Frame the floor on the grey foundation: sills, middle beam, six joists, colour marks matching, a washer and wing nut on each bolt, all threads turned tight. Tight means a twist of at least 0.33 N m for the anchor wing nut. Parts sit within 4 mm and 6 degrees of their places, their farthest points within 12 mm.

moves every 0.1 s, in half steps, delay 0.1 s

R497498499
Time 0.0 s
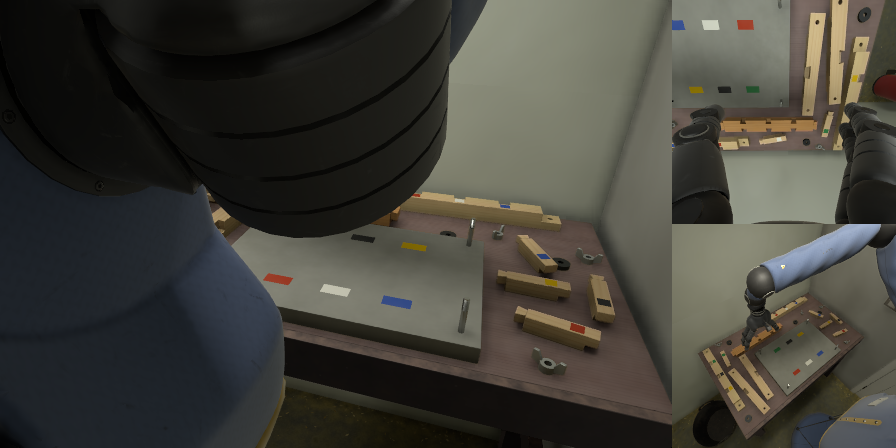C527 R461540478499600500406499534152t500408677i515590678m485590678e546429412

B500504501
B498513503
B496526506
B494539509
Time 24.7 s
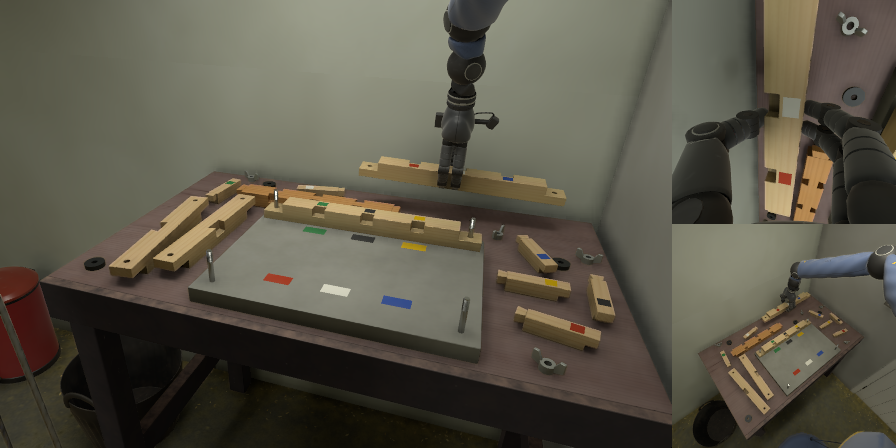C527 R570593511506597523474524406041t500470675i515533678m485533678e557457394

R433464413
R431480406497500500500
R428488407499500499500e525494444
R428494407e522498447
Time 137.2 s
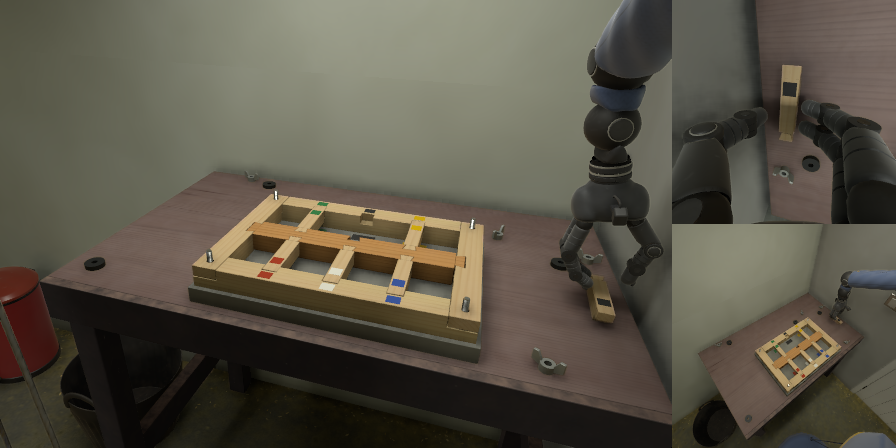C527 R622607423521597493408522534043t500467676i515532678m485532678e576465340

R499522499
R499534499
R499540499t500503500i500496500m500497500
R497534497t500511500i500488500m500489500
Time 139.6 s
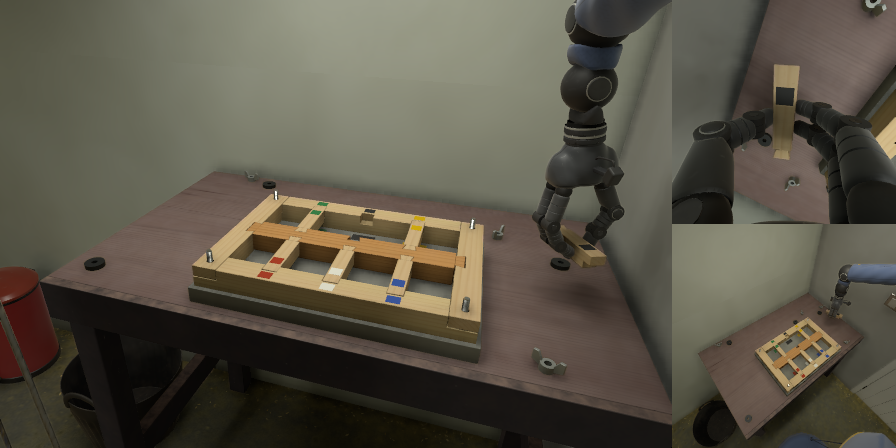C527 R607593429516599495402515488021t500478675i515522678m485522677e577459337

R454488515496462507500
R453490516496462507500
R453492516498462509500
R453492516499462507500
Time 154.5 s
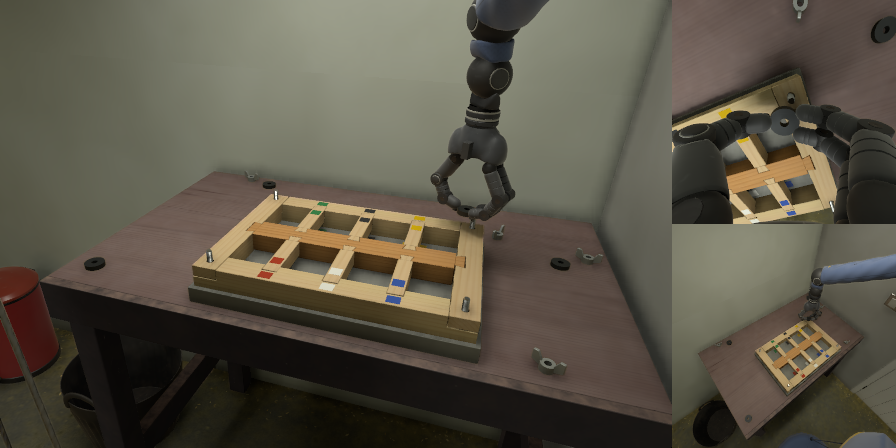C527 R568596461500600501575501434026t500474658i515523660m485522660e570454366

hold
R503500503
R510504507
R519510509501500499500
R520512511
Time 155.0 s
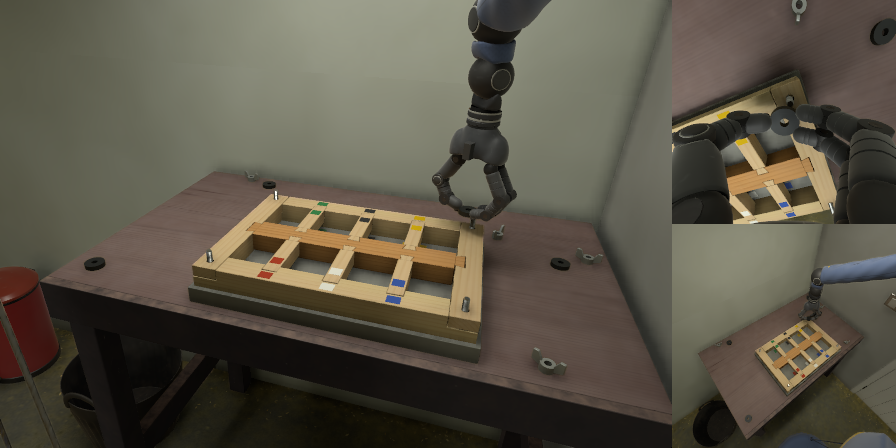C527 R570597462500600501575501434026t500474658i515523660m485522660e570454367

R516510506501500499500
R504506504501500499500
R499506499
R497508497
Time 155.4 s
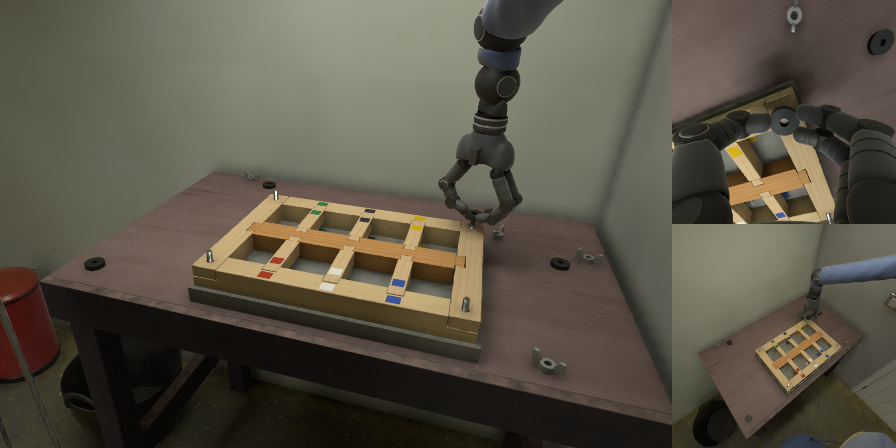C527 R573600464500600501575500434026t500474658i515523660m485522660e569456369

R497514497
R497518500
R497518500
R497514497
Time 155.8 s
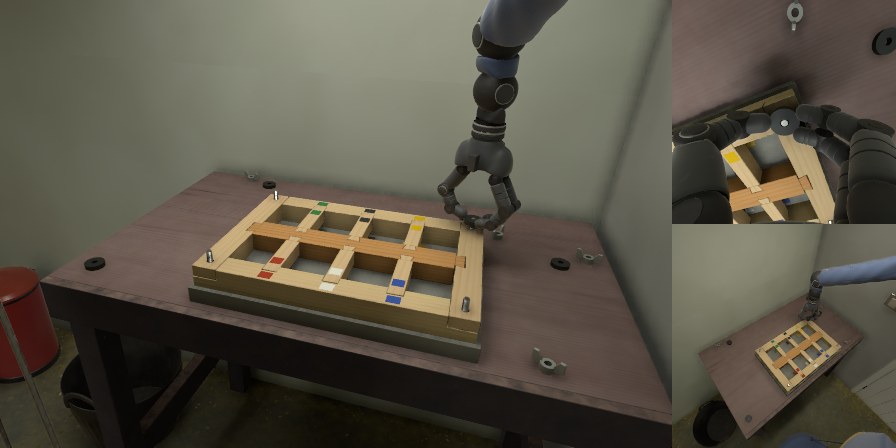C527 R573603464501600501575500434026t500474658i515523660m485522660e569457370

R497506497
hold
hold
R499496499t500504498i500495498m500496498
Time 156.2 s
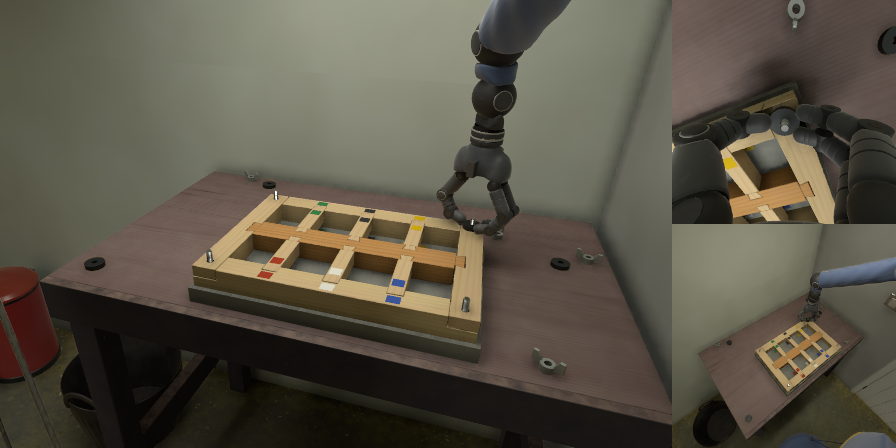C527 R573605464501600501575500434026t500474658i515523660m485522660e568459371

R499494499t500502499i500498499m500499499
Rt500499500i500501500m500501500
R497492497t500498500i500502500m500502500
R497484497t500497500i500504500m500504500
R497472497t500495500i500504500m500505500
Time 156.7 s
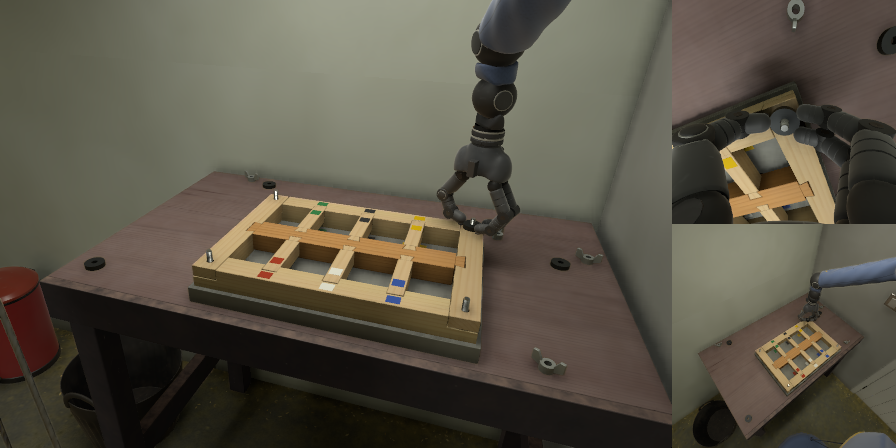C527 R573605464501600501575500434029t500472659i515524660m485524660e568458371

R497450500t500492500i500509500m500509500
R497432500t500494500m500508500
R497428500
R497438497
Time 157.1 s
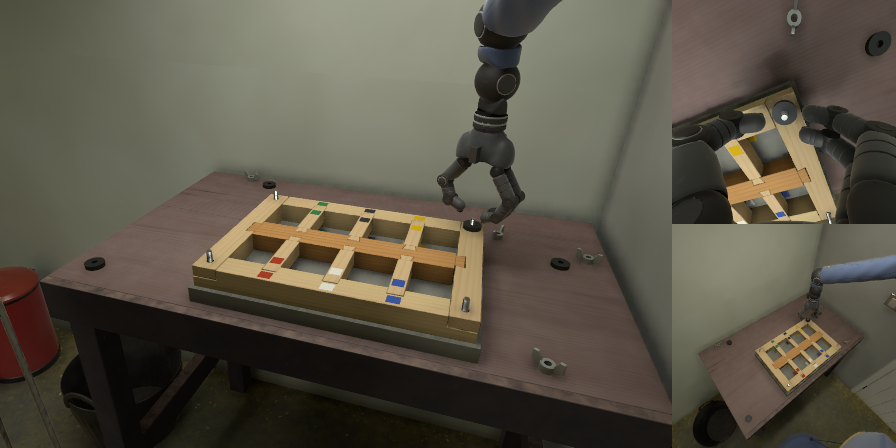C527 R573596464501600502575501434044t500465658i515532660m485531660e570455367

R497456497e499482501
R499472499
hold
hold
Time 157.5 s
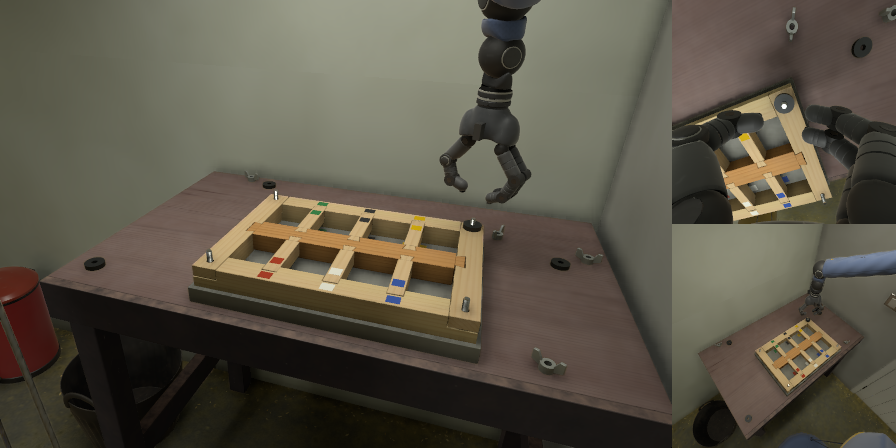C527 R573587464501600502575501434047t500464658i515534660m485534660e570450365

R496496499
hold
hold
hold
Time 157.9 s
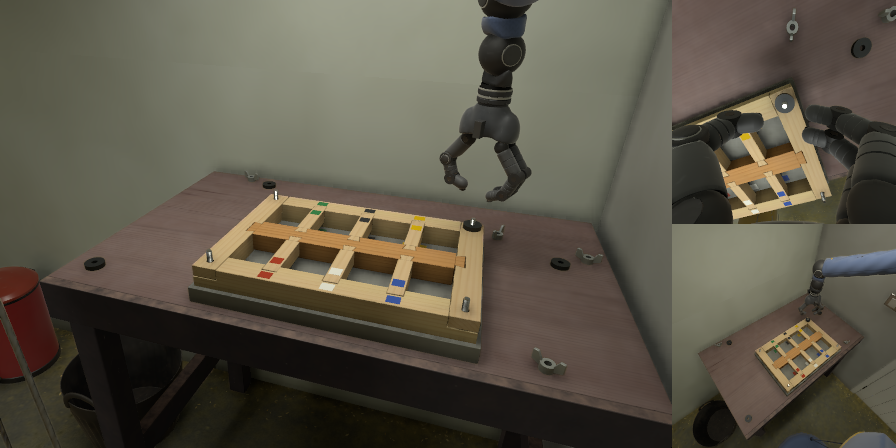C527 R573587464501600501575500434047t500464658i515534660m485534660e570450365

B500500505
B500500519
B501499536
B501499546
B501499543
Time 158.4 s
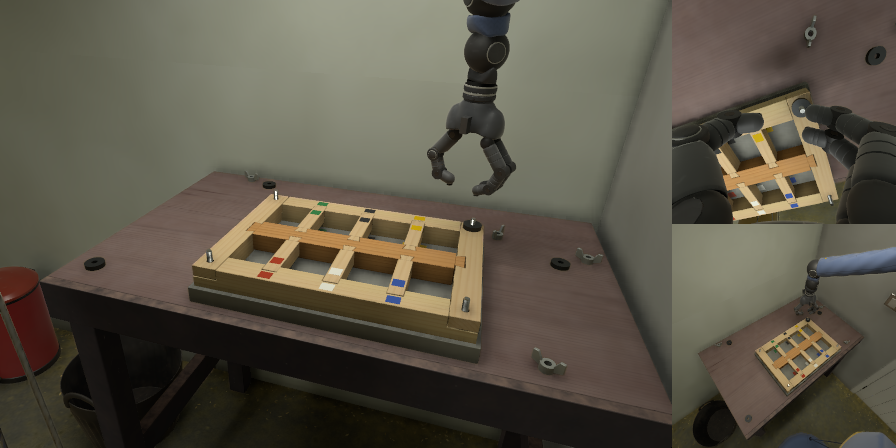C527 R566586473500600502578501438047t500464658i515534660m485534660e568450376

B500500529
R501494492
hold
hold
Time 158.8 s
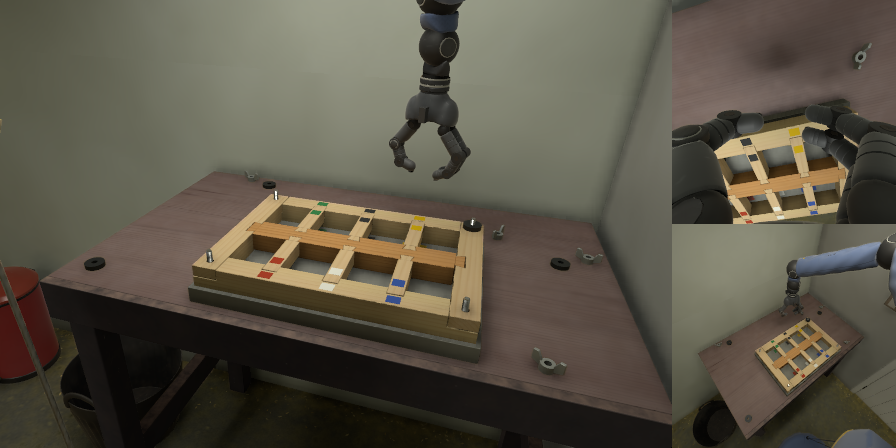C527 R551587490501600501583500445047t500464658i515534660m485534660e562450392

hold
hold
hold
hold
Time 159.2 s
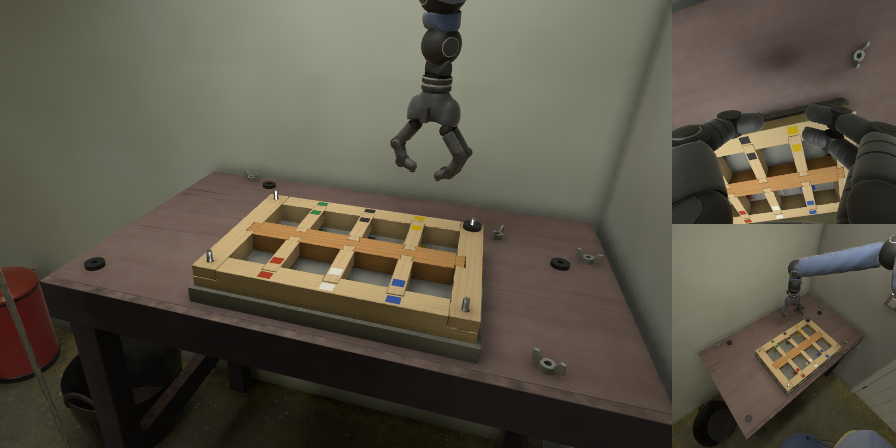C527 R552587490500600502583501445047t500464658i515534660m485534660e562450392

hold
hold
R500486497
R506476495500504500500
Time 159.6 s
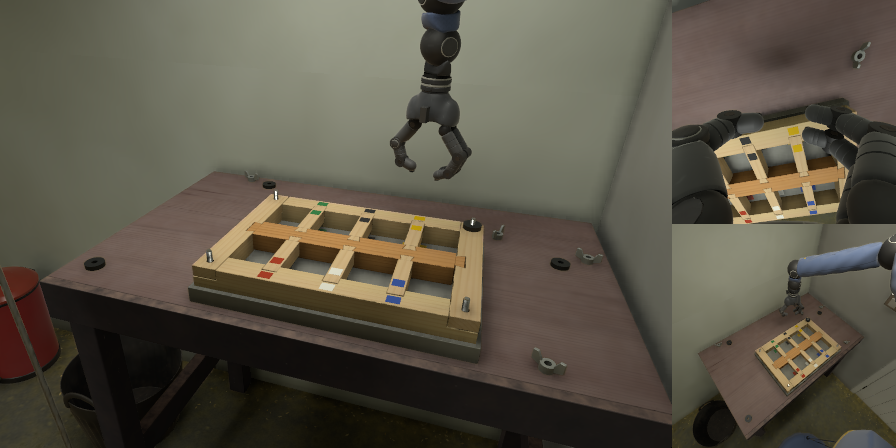C527 R552587490500600502583500445047t500464658i515534660m485534660e562450392

R527474486500514500500
R552478473500524500500
R576484461500532500500
R590490455500538500500
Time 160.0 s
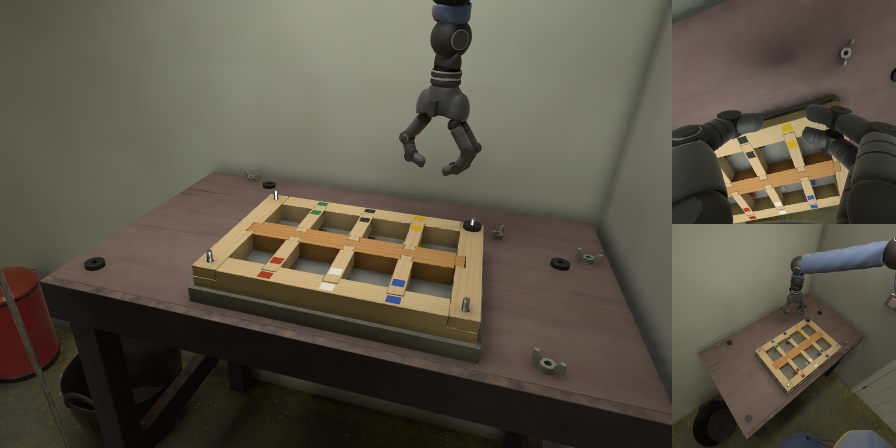C527 R558583487500600502578501437047t500464658i515534660m485534660e565449387

R594494454500540500500
R593494455500540500500e512508467
R591494456500540500500e508508475
R591494456499540498500e508510478
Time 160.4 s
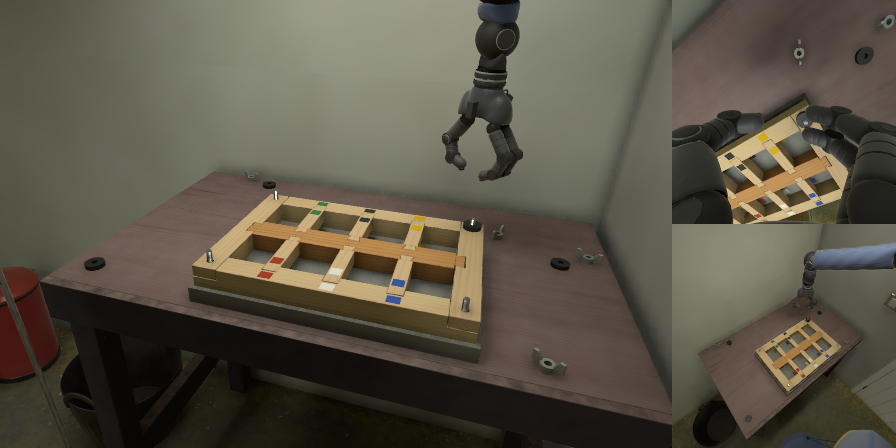C527 R577582478500600502558501418047t500464658i515534660m485534660e569450377

R593498455499540498500e506510485
R590508455500538500500
R588516456500538500500
R584528457499536498500
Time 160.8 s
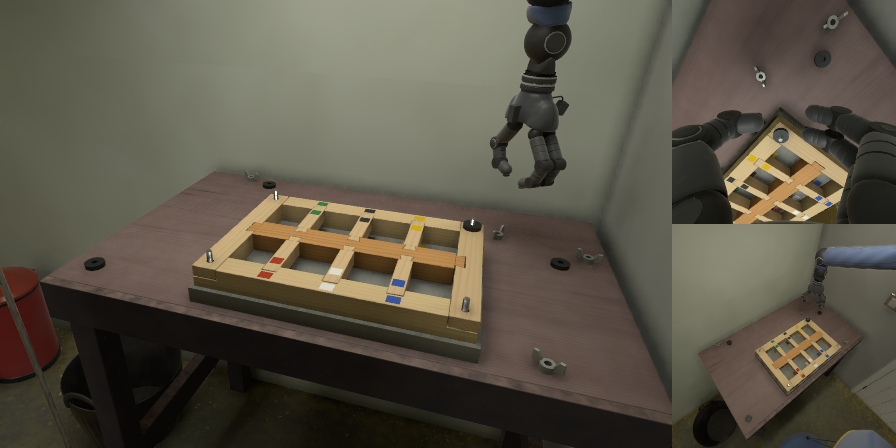C527 R597582469500600501532501405047t500464658i515534660m485534660e571452371

R575540465499532498500
R563550469499528498500
R549560475500522497500
R538562480500516497500
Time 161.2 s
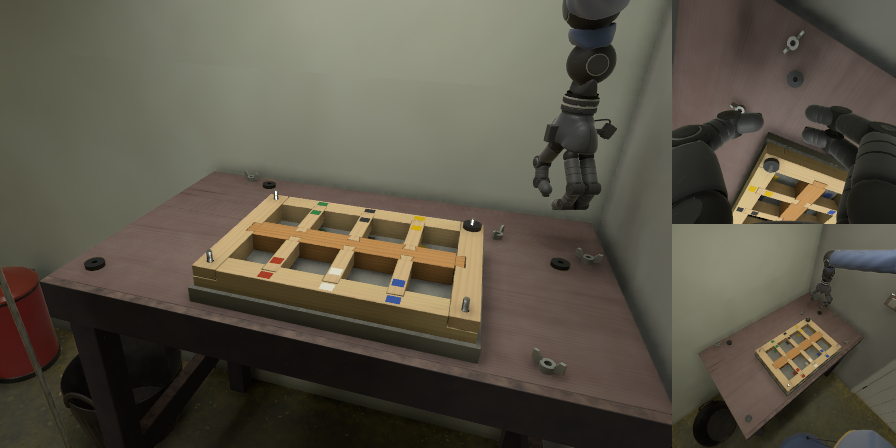C527 R613591462499600500509500400047t500464658i515534660m485534660e570457372

R526566484502512499500
R515566487502508499500
R508562491502504499500
R503554495502504499500e482538535
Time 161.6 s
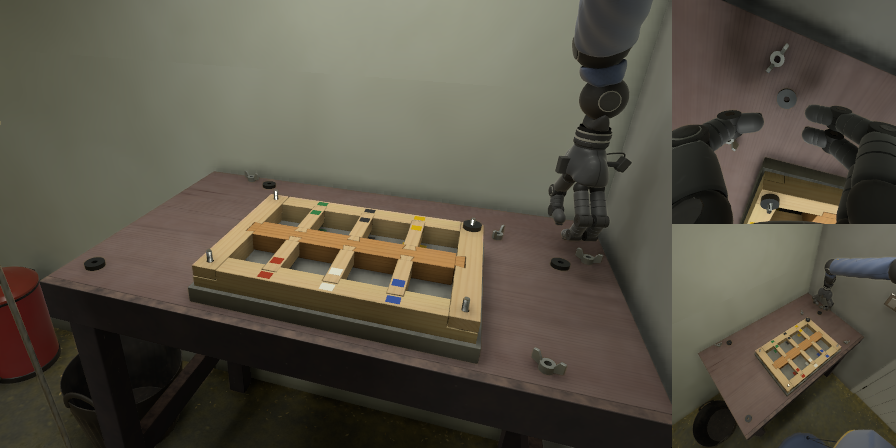C527 R620606459499600500499500400047t500464658i515534660m485534660e569465376

R500538497
R497520500
R497506497
hold
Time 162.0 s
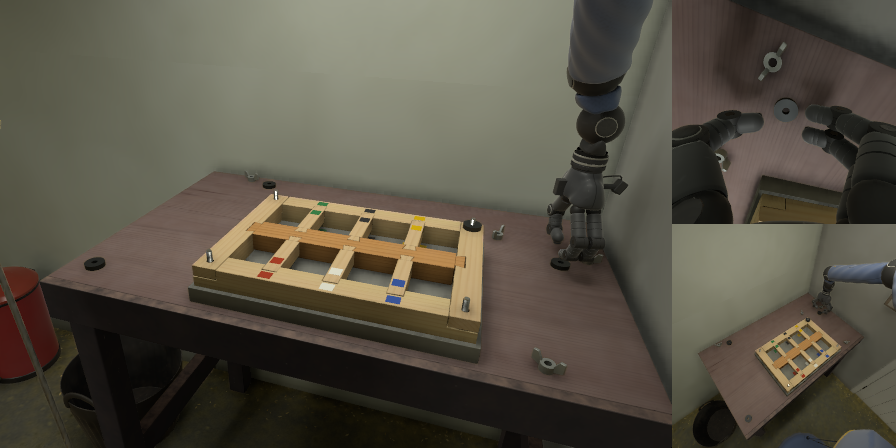C527 R621615459499600500497500400047t500464658i515534660m485534660e567470380

hold
hold
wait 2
R496496498
hold
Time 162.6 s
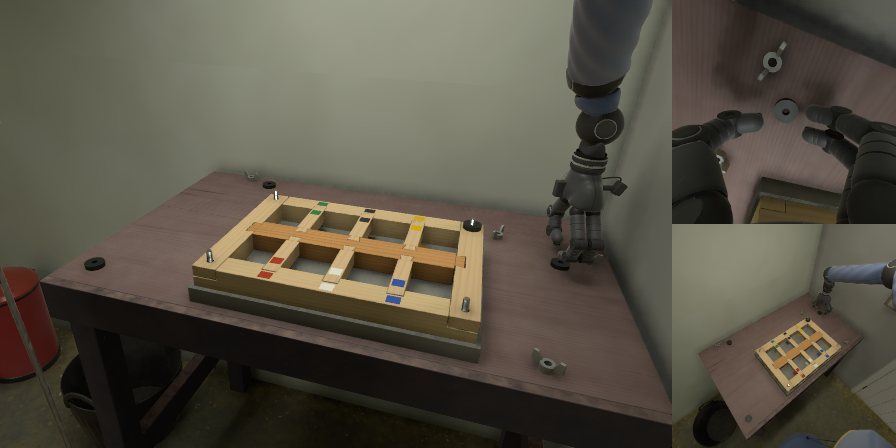C527 R621615459500600501497501400047t500464658i515534660m485534660e567470380

R496494498
hold
hold
hold
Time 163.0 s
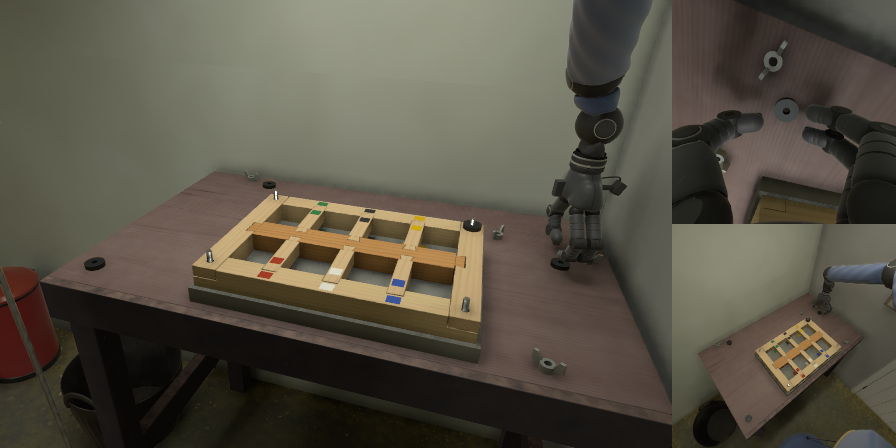C527 R621615459500600501497501400047t500464658i515534660m485534660e567470379

R497506497
R497516497
R497528497
R497532497t500504500i500496500m500496500
R496528495i500495500m500495500
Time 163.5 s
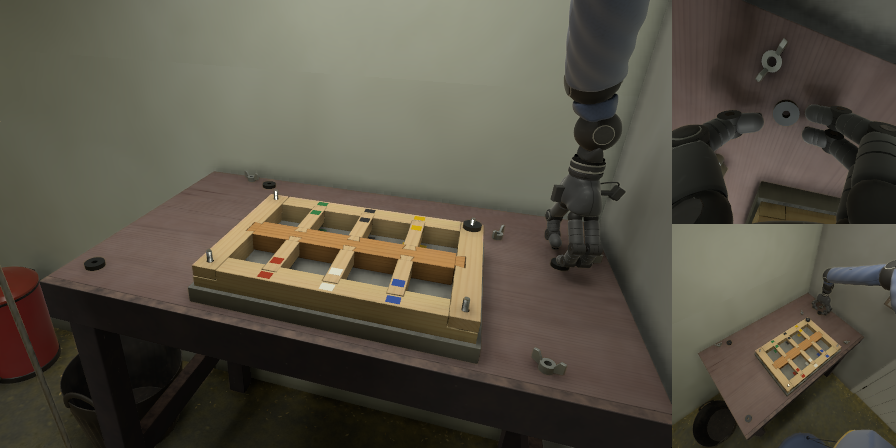C527 R621619459500600501497501400047t500464658i515534660m485534660e566472381

R496516498500498497500i500495500m500495500
R497504497t500506500i500495500m500495500
Ri500495500m500495500
Ri500495500m500495500
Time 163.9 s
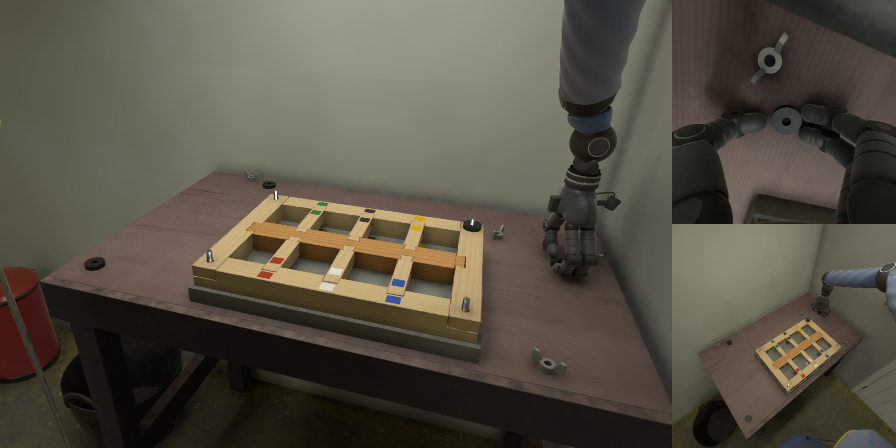C527 R621624459501600500498500400037t500469658i515529660m485529660e565475383

Rt500503500i500495500m500495500
Ri500495500m500496500
R497498497t500499500i500500501m500496500
Rt500498500i500501500m500496500
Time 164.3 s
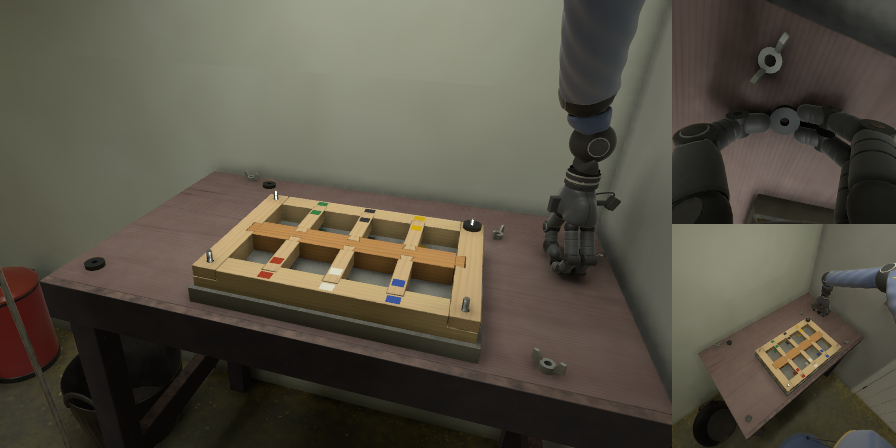C527 R621624459501600500498500400028t500473658i515524660m485523660e565475383

R497500497t500501500i500499500m500499500
Rt500504499i500497499
Rt500506498i500496499m500498499
Rt500506498i500495499m500497499
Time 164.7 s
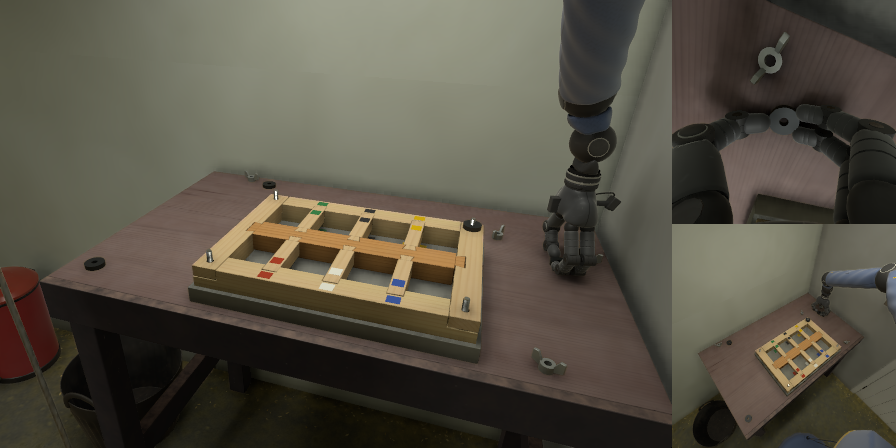C527 R621624459501600500498500400027t500473658i515523659m485522659e565475383

Rt500506498m500496499
R497496497i500495499
R497486497
R497472497
R492444496
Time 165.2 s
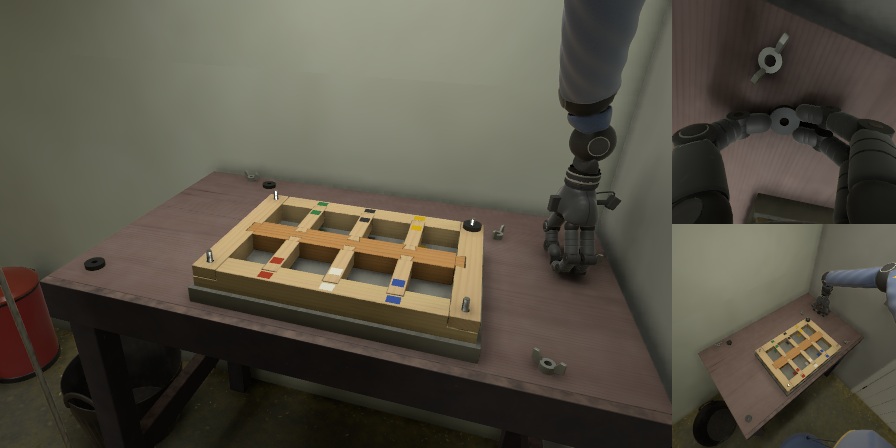C527 R621623459501600500498500400026t500474658i515523660m485522660e565475383

R482418494
R463402489
R442404486
R418418482
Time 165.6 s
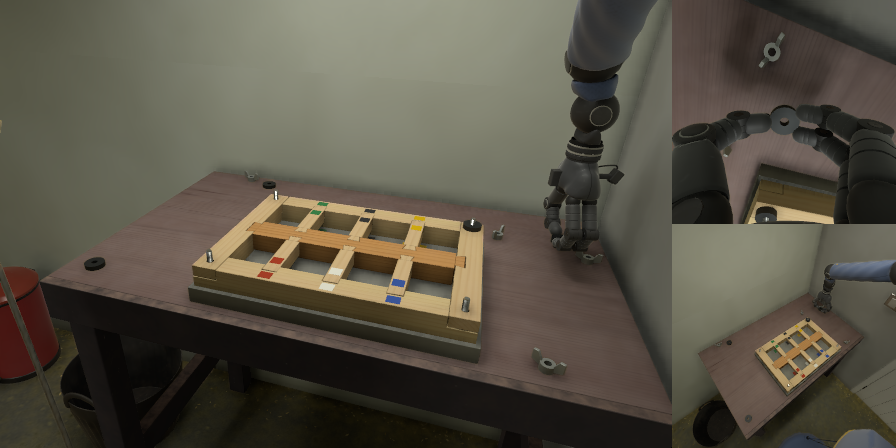C527 R616607457501600501498501400026t500474658i515523660m485522660e570465373

R401438480e515472452
R391460478e510480458
R386474477
R383486474i500494497
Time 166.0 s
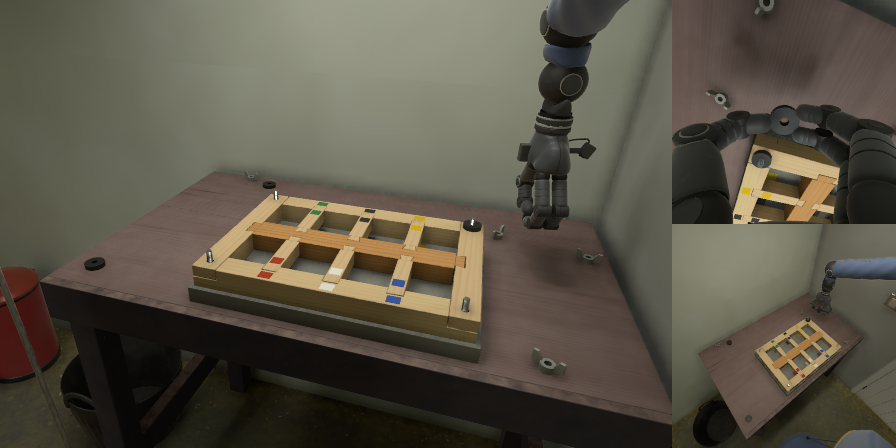C527 R596596453502600501498501400026t500474658i515523660m485522660e574458359

R382494473
R382498473
R380498474
R382498475e500500497
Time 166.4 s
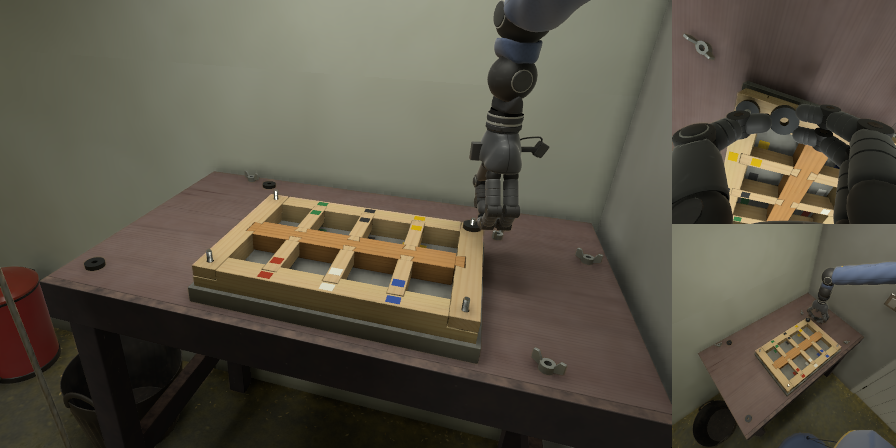C527 R572595448502600501498501400026t500474658i515523660m485522660e575458352

R382498475e499500506
R382496475e499498511
R382498473
R383496474
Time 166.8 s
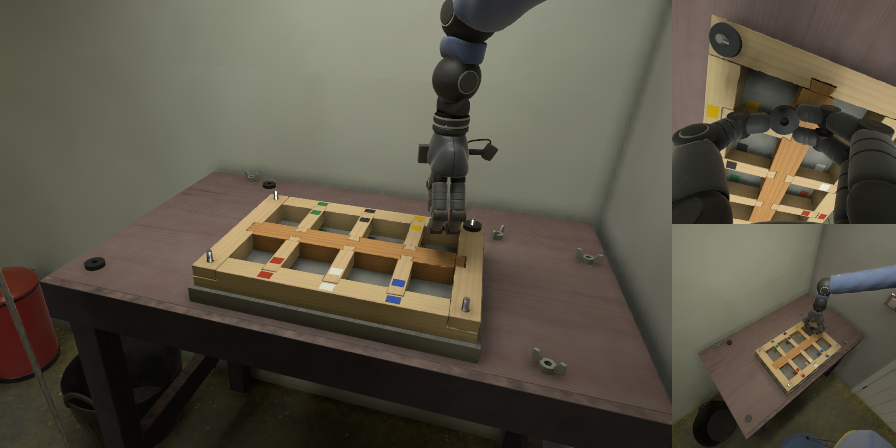C527 R548595443501600501498501400026t500474658i515523660m485522660e575458351

R383498474
R383498474
R384496476e494504536
R383496474e491504543
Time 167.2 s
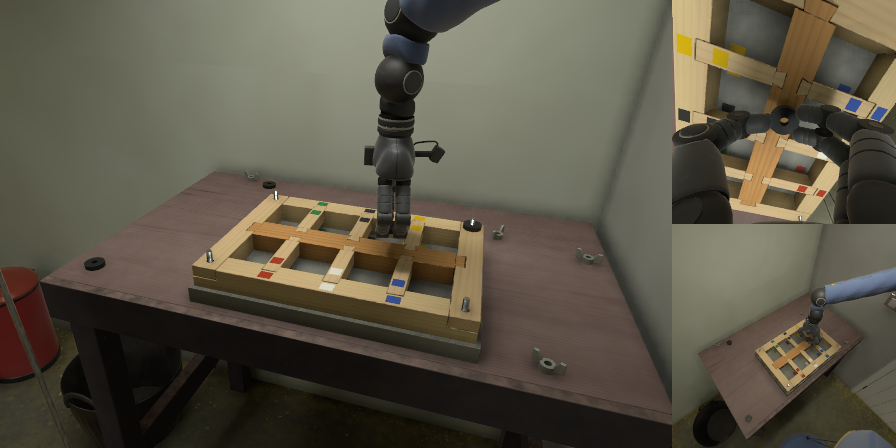C527 R524595438501600501498501400026t500474658i515523660m485522660e574459356

R382496475t500505499m500495498e489502553
R383498474e487506557
R384496476e481510565
R386498474e479512569
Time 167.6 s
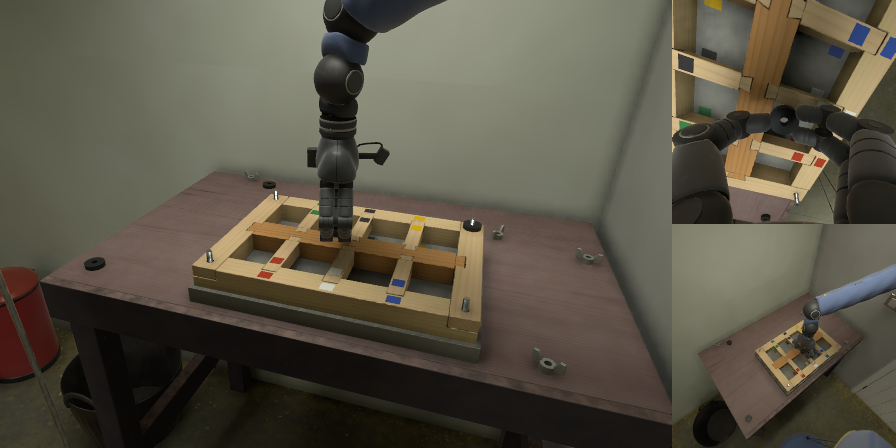C527 R500595433501600501498501400026t500474659i515523660m485522660e572460368

R390498476e474514573
R397498476e473514571
R404498478e470512571
R412500481
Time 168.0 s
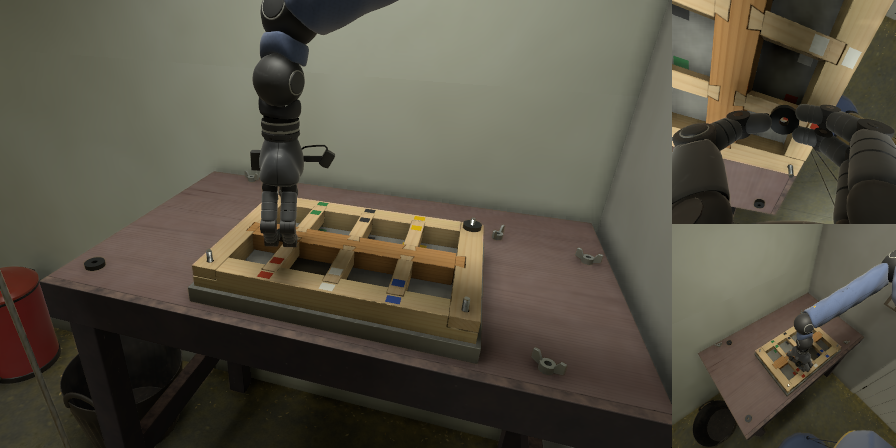C527 R478595429501600501498501400026t500474659i515523660m485522660e566462384

R419504483
R429506483
R442506486
R458508490
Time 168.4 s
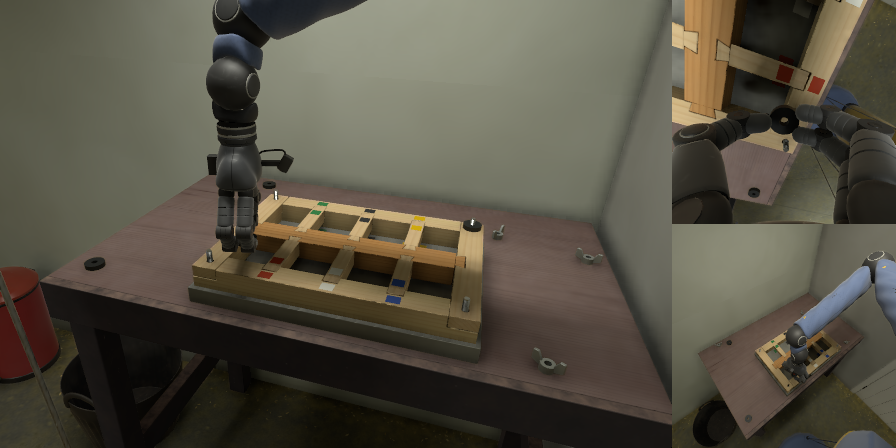C527 R463597426501600500498500400026t500474659i515523660m485522660e558466400

R475510492
R489504496
hold
hold
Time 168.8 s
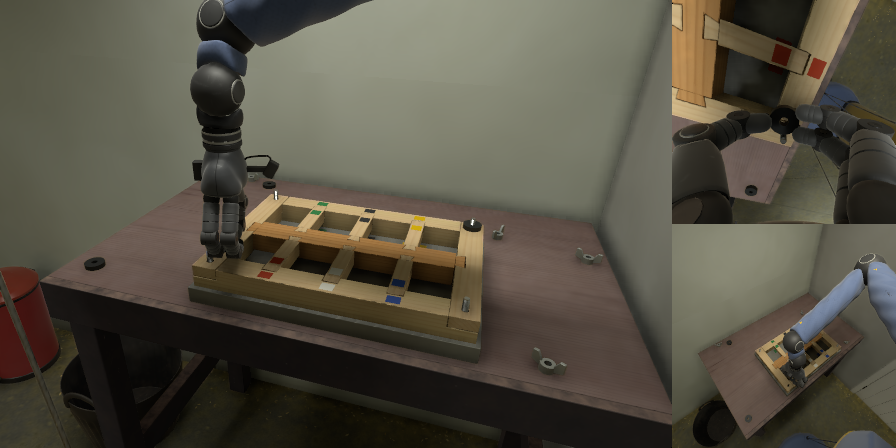C527 R458598425500600500498500400026t500474659i515523660m485522660e554469405

hold
R486498499e499496506
R472498497
R456496497502500499500
